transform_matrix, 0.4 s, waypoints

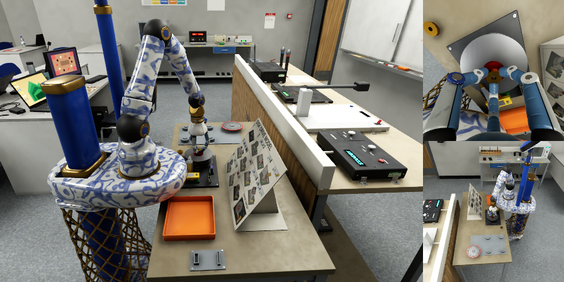R 228 293 898, 0 0 -100, 74 -67 0, 22, tips 0 -19 147, 17 9 146, -16 10 146. Base. Camera 452 -749 1512, -13 87 -47, 99 15 0
matrix: 0.668 0.744 0.003 0.228 0.744 -0.668 0.005 0.293 0.006 -0.001 -1.000 0.898; gripper: 0.022; thumb: 0.000 -0.019 0.147; index: 0.017 0.009 0.146; middle: -0.016 0.010 0.146
base: 0.000 0.000 0.000

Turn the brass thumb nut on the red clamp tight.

matrix: 0.996 -0.092 0.005 0.229 -0.092 -0.996 0.003 0.293 0.005 -0.003 -1.000 0.899; gripper: 0.007; thumb: 0.000 0.001 0.137; index: -0.006 -0.004 0.132; middle: 0.007 -0.001 0.132
